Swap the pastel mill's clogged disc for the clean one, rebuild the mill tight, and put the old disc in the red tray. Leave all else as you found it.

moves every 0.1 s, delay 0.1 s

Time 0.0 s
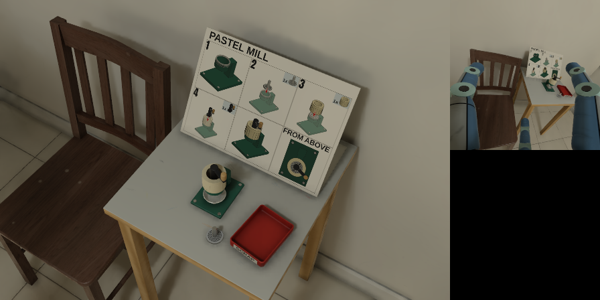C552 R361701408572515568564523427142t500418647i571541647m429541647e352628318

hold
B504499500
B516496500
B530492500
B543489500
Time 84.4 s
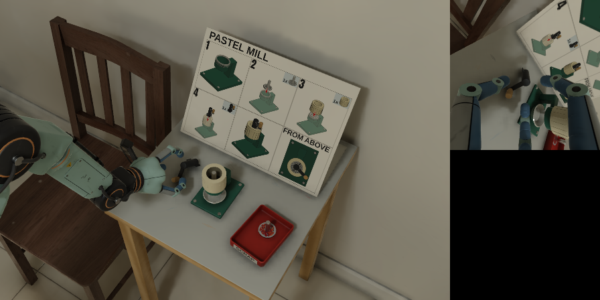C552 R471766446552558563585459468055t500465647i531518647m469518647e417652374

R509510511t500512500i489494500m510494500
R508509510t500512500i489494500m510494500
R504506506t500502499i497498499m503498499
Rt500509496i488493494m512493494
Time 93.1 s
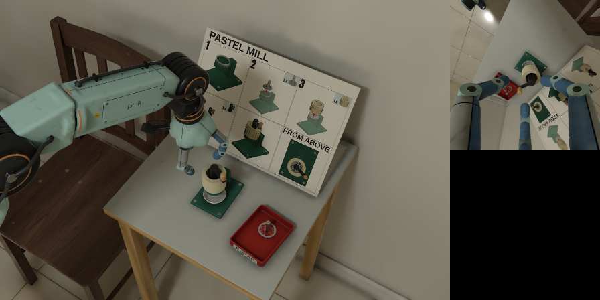C552 R486726424508599507544490589060t500462647i533519646m467519646e419648365

R480486483505500494500
R480486483506500494500
R479486482506500494500
R480486482506500493500
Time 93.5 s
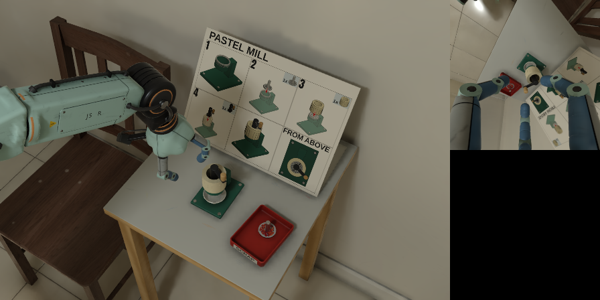C552 R478720417517597515543479588060t500462647i533519646m467519646e406637354

R482487484506500493500
R485490487504500495500
R492495493502500498500
hold
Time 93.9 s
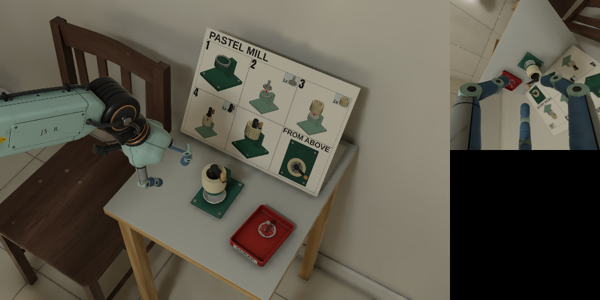C552 R471715411526594523540468586060t500462647i533519646m467519646e394630342

hold
R500500500500500500500
hold
hold
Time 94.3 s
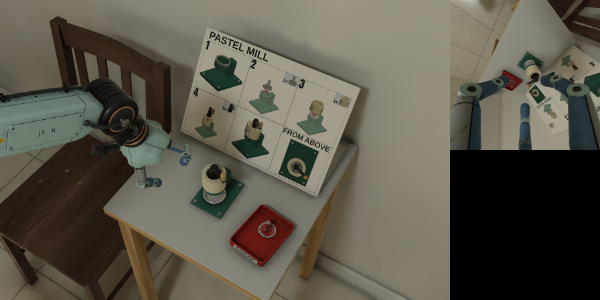C552 R471715411526594523540468586060t500462647i533519646m467519646e393630342

hold
hold
hold
hold
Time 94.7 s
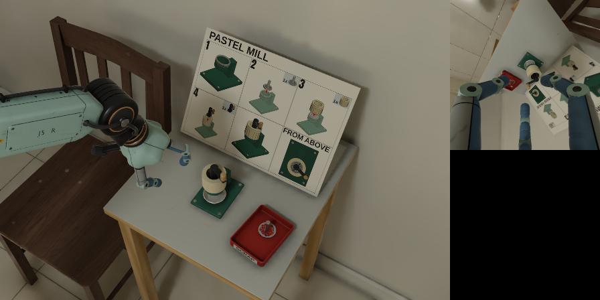C552 R471715411526594523540468586060t500462647i533519646m467519646e393630341

hold
hold
hold
hold
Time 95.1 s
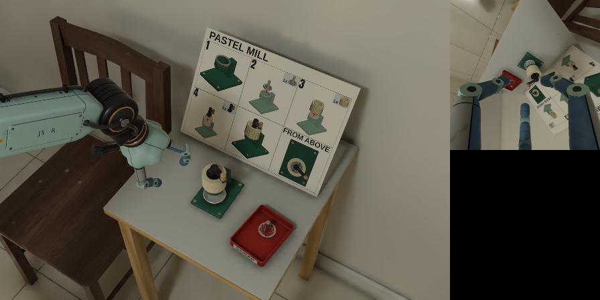C552 R471715411526594523540468586060t500462647i533519646m467519646e393630341

done
